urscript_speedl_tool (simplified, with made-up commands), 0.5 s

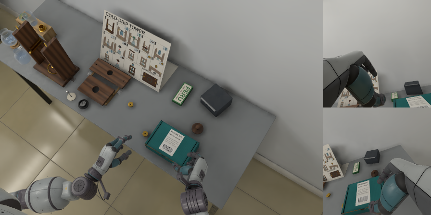R -24 1276 328, -55 67 49, 78 21 59, 38, tips 21 18 153, 21 98 155, 9 54 93. L -261 1255 393, 62 54 58, -14 79 -59, 38, tips 21 -18 153, 21 -98 155, 9 -55 93. Base. Camera 1461, -8 91 41, 100 9 0

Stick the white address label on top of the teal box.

halt
